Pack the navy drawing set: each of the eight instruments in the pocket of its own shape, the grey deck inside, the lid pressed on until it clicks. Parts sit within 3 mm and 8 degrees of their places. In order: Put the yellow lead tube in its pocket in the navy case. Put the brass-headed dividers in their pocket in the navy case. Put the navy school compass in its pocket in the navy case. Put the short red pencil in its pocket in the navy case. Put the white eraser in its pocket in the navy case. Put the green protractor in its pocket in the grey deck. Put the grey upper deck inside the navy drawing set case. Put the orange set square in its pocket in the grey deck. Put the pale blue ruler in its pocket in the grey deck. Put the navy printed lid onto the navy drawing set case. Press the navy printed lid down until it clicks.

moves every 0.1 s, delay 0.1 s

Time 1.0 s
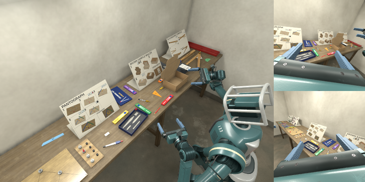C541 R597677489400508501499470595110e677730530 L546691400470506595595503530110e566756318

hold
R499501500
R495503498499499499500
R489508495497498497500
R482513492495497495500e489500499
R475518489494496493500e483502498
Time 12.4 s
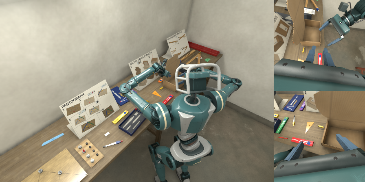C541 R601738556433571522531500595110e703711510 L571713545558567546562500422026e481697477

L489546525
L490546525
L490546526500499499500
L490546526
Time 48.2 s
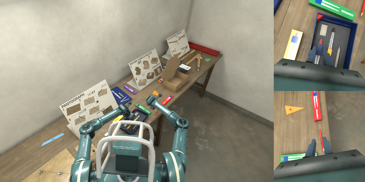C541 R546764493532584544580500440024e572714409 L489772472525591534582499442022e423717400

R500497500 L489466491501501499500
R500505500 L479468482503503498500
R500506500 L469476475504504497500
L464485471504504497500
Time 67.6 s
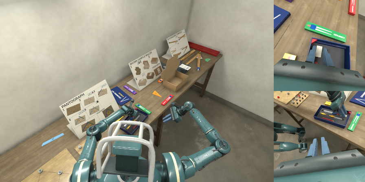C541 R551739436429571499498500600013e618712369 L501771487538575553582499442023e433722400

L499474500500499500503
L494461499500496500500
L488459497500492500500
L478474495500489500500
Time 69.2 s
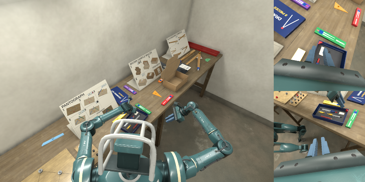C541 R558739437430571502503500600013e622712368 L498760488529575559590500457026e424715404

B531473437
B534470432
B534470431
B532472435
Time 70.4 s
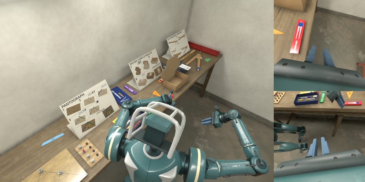C541 R620738432435571527538500593013e655712344 L582760501548575546569500428026e485715449

B520489499
B525487499
B529485499
B533484500
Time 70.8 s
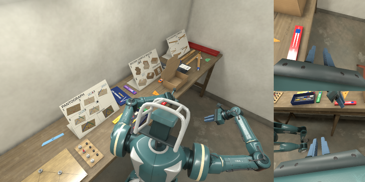C541 R628739439435571527538500593013e662712350 L590760509548575546569500428026e492715456

B537482500
B541480499
B544477499
B548476500
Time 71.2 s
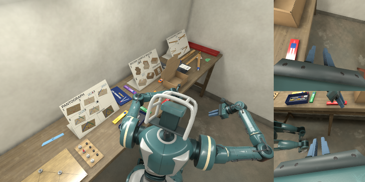C541 R640739453435571527538500592013e674712362 L603760522548575545569500428026e504715469

B551474500
B554473499
B556472499
B559471499
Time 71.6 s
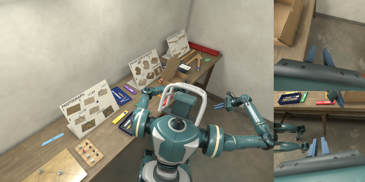C541 R656739468435571527538500592013e691712380 L618760537548575545569500428026e521715486

B561469499
B563468499
B564468500
B566467500
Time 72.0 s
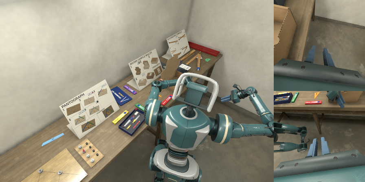C541 R677739489435571527538500592013e712712400 L639760558548575545569500427026e542715507

B567467499
B567466499
B567466499
B567466499
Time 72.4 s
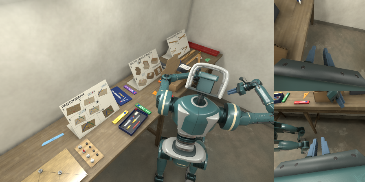C541 R702739515435571527539500592013e734712423 L664760584548575545569500427026e565715530

B566467499
B566467500
L500500500 B565468500
B564468499
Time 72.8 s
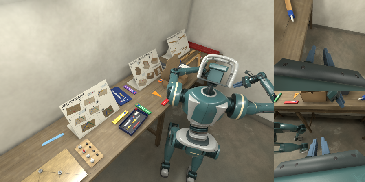C541 R725739537435571528539500592013e757712446 L687760607548575545569500427026e588715553

B562469499
B560470499
B558471499
B555472499
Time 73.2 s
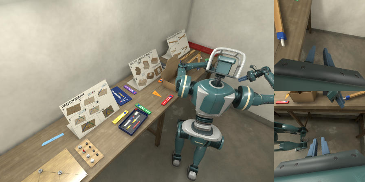C541 R746739558435571528539500592013e778712467 L709760628548575545568500427026e609715575

B552474500
B548475500
B545477500
B542479499
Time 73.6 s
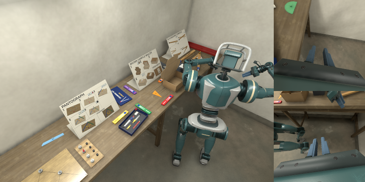C541 R763739576435571528539500592013e796712485 L726760645548575545568500427026e627715593

B539481499
B535483500
B530485500
B526487500
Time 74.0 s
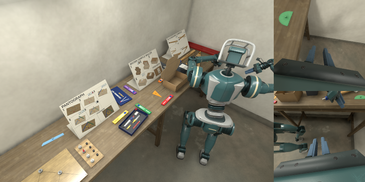C541 R776739589435571528539500592013e809712498 L739760658548575545568500427026e641715607

B522489500
B517491500
B512493499
B508496499
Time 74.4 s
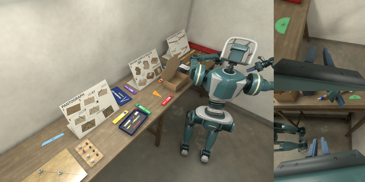C541 R783739595435571528539500592013e817712506 L746760665548575545568500427026e648715614

B504498500
B508497503
B519492508
B534486512
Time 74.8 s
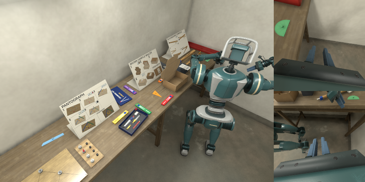C541 R785738598435571528539499592013e819712509 L748759668548575545568500427026e651715617

B546481516
B552479518
B552479519
B546481517
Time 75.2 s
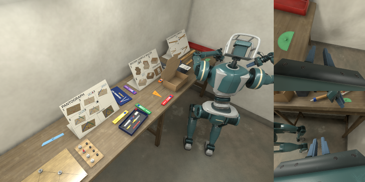C541 R794739620434571524534500594013e831712529 L754760687546575547572500431026e658715630

B537485514
B523490509
hold
hold
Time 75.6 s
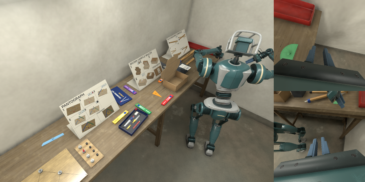C541 R800739636433571522531500595013e842712549 L757761702544576549574500433026e665715642

hold
hold
hold
hold
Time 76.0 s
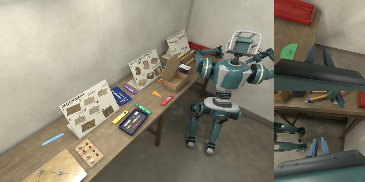C541 R800739634433571522531500595013e842712549 L757760701544575549574500433026e665715642

L498500501500499500500
L489499505500495500500
L477498510500490500500
L467497514500485500500
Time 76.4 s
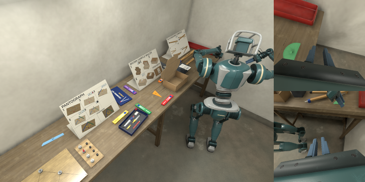C541 R800739634433571522531500595013e842712549 L754760702541575551578500437026e664715642

L460497517500481500500
L460498517500480500500
L464500515500482500500
L474505511500488501500
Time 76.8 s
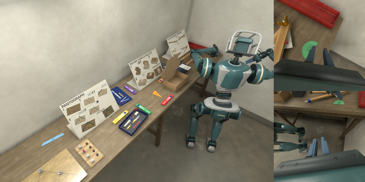C541 R800739634433571522531500595013e842712549 L737759709527575560592499460026e656714643

L484510507500494501500
L493509503
hold
L500500500500500500500
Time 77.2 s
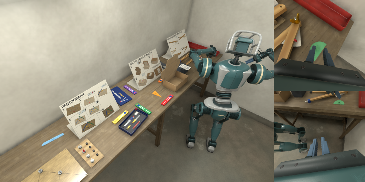C541 R800739634433571522531500595013e842712549 L731762712521575562595500468026e653715643

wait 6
L499500499
hold
hold
hold
L500508504500497500500
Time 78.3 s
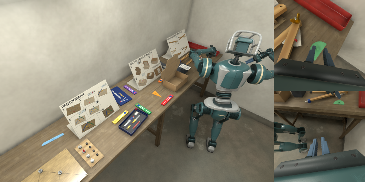C541 R800739634433571522531500595013e842712549 L731762711521575562595500468026e653715643

L501515509500495500500
L502519509500495500500
L501517508500496500500
L501514505
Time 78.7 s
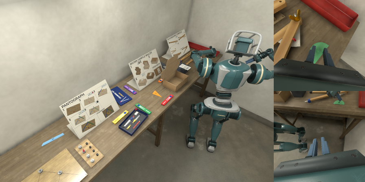C541 R800739634433571522531500595013e842712549 L732768715517576563597500474026e657718643

L500511502500499500500
L500506500
hold
hold
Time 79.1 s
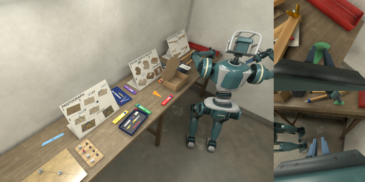C541 R800739634433571522531500595013e842712549 L732772716516576564597500475026e659720642

L500500500500500500481
hold
hold
hold
hold
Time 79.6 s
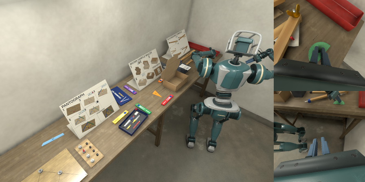C541 R800739634433571522531500595013e842712549 L732772716516576564597500475010e659720642

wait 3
L500487499
L499473499
L496460498499501500500
L494454496497502500500
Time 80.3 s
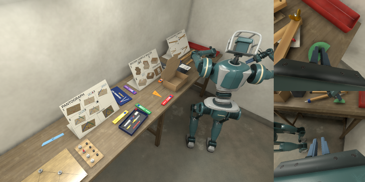C541 R800739634433571522531500595013e842712549 L731766715516575564597500475009e658718643

L493450496497503501500
L494450495497503501500
L494450495498503501500e494471500
L493449495498502501500
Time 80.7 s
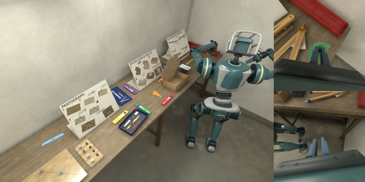C541 R800739634433571522531500595013e842712549 L729745713518578560596500472009e654707643

L492449495498502501500
L493450495497502500500
L493450494498502501500
L493450494498502501500
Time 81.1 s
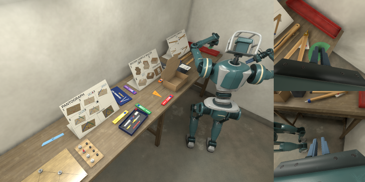C541 R800739634433571522531500595013e842712549 L726723711519580557595500468009e652696643

L492450494499502500500
L491450493499502500500
L490450492500502501500
L490451490501501500500
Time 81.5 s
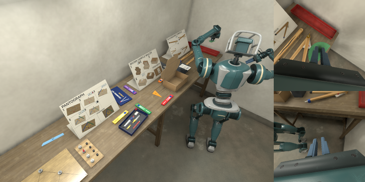C541 R800739634433571522531500595013e842712549 L723704709521581555594499466009e652685640

L487454487503500499500
L484458486505499498500
L488467492503498499500
L495478499499499500500
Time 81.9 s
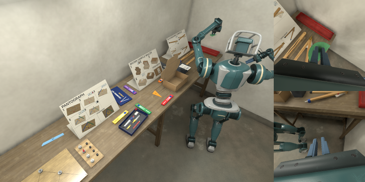C541 R800739634433571522531500595013e842712549 L717682703522579558594500465009e649676637

L500489502498500501500
hold
hold
hold
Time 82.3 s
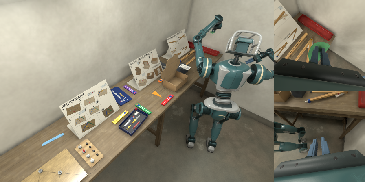C541 R800739634433571522531500595013e842712549 L715676702521579557594500465009e652673635

hold
B500500501
B500500506
B500500513
B501500521
B502500528
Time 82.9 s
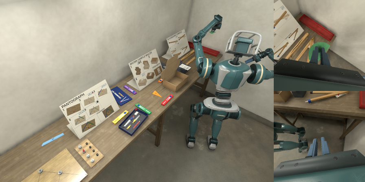C541 R798739636433571521529500596013e842712551 L712676703520579558594500467009e650673634

B502500534
B502499541
B503499547
B503499553
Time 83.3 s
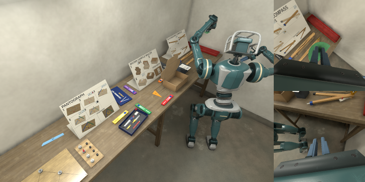C541 R790739644431571515521500598013e840712566 L699676703515579559597500475009e641673629

B503499558
B504499563
B504500567
B504500572
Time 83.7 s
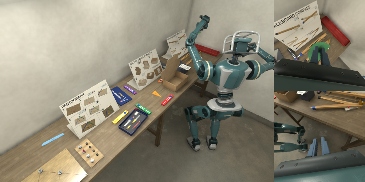C541 R770739659429571502502500600013e835712590 L669676700504579561600500494009e628673618

B505499576
B505499579
B505499580
B505499583
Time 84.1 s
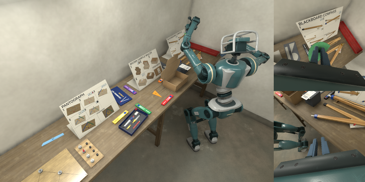C541 R742739673431571486480500598013e821712619 L635676690490579560599500516009e613673600

B505499584
B505499585
B505499585
B505499585
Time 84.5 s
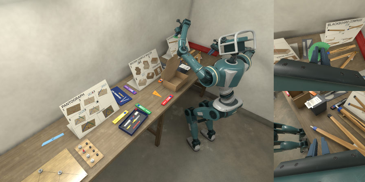C541 R709739680437571469456500590013e798712647 L601676670475579556591500540009e602673577

B505499583
B505499582
B505499580
B504500577
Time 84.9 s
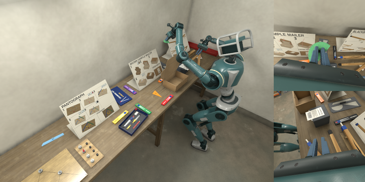C541 R675739678446571454435500576013e770712669 L573676641462579548578500562009e597673552

B504500573
B504499570
B504499566
B504499561
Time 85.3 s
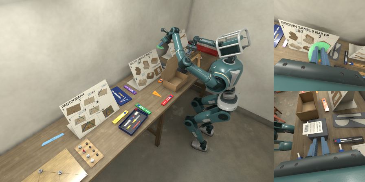C541 R649739670456571445421500562013e740712682 L556676614454579540565500576009e598673529

B503499554
B503499549
B503500543
B502500537
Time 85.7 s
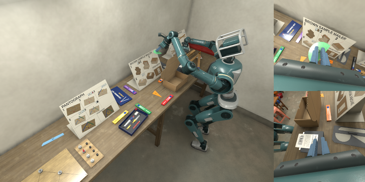C541 R626739659468571437411500545013e717712687 L545676586447579530549500587009e602673512

B501500530
B501499524
B501499517
B501500510
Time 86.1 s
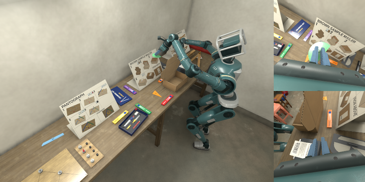C541 R615739651474571435407500537013e703712688 L542676570444579525540500592009e605673503

hold
hold
hold
hold
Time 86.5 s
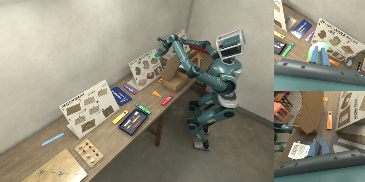C541 R613739649475571434406500535013e700712688 L541676568444579524539500592009e606673501

hold
R496502502501505500504
R492503504501510499500
R489505505502514499500
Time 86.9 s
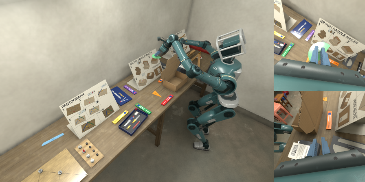C541 R613739650474571434407500536015e701712688 L542676568444579524539500592009e606673501

R487506506503517498500
R486506507503519498500
R485506507502519499500
R485506507502518498500
